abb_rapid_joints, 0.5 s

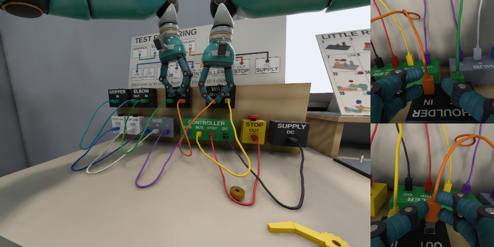R joints 121 52 -70 85 97 -94 -24, 575 -87 184, 12 5 -99, 7 100 6, 8, tips 0 -12 145, 12 12 146, -12 13 147. L joints 122 38 -63 63 93 -100 -61, 609 29 212, 6 -11 -99, 43 90 -8, 21, tips 0 20 145, 12 -19 147, -12 -19 147. Torso joints 385. Base. Head 0 9. Camera 188 0 167, 99 0 -16, 0 -100 0
T_ROB_R: MoveAbsJ [120.9,52.0,-70.1,85.3,96.5,-93.9,-24.4], vmax, fine, tool0;
T_ROB_R: g_MoveTo 7.8;
T_ROB_R: Set_thumb [0.0,-12.2,144.6];
T_ROB_R: Set_index [11.5,12.2,146.3];
T_ROB_R: Set_middle [-11.5,13.3,146.6];
T_ROB_L: MoveAbsJ [122.4,37.8,-62.5,63.0,93.4,-100.1,-61.3], vmax, fine, tool0;
T_ROB_L: g_MoveTo 21.2;
T_ROB_L: Set_thumb [0.0,19.5,145.5];
T_ROB_L: Set_index [11.5,-18.5,146.6];
T_ROB_L: Set_middle [-11.5,-18.9,146.8];
Set_torso [385.3];
Set_base [0.0,0.0,0.0];
Set_head [0.0,9.3];

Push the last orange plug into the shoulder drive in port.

T_ROB_R: MoveAbsJ [120.8,50.9,-70.2,81.3,96.3,-94.4,-27.6], vmax, fine, tool0;
T_ROB_R: g_MoveTo 0.0;
T_ROB_R: Set_thumb [0.0,6.9,135.4];
T_ROB_R: Set_index [11.5,-2.8,140.1];
T_ROB_R: Set_middle [-11.5,-2.8,139.5];
T_ROB_L: MoveAbsJ [122.4,37.7,-62.6,62.8,93.4,-100.1,-61.4], vmax, fine, tool0;
T_ROB_L: Set_thumb [0.0,19.9,145.4];
T_ROB_L: Set_index [11.5,-19.4,146.8];
T_ROB_L: Set_middle [-11.5,-19.4,146.8];
